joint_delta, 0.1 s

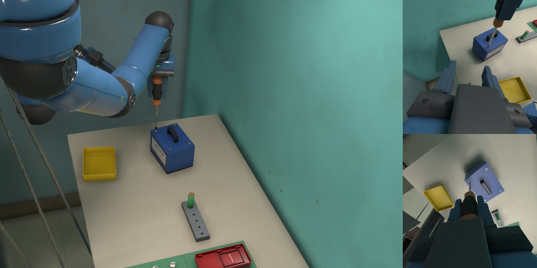R joints -55 43 60 0 -103 -17, 417 267 242, 0 0 -100, 95 -31 0, 30. L joints 76 -12 113 58 -107 -95, 313 403 210, 74 -38 -56, -51 -86 -10, 55. Torso joints 808. Base. Camera 67 -898 1076, 31 71 -63, 94 -34 9

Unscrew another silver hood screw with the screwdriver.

R500498499499503203470 L500501499500500501500 B500500500
